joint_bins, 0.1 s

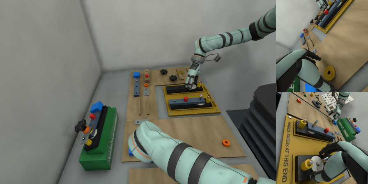R joints -18 54 3 121 90 -68 -14, 308 -337 33, -1 2 -100, 71 71 0, 50, tips 13 8 104, 20 71 106, 5 71 105. L joints 64 21 -61 55 111 -64 -43, 539 -1 24, 5 0 -100, 0 100 0, 60, tips 13 10 103, 13 -89 104, 5 -37 62. Torso joints 286. Base. Camera 528 300 501, 8 -79 -60, -99 -2 -11

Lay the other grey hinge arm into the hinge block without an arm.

129 131 130 130 130 127 132 159 128 128 128 128 128 128 128 128 128 128 128 128 128 128 128 128 191 128 128 128 128 128 128 128 128 128 128 128 128 128
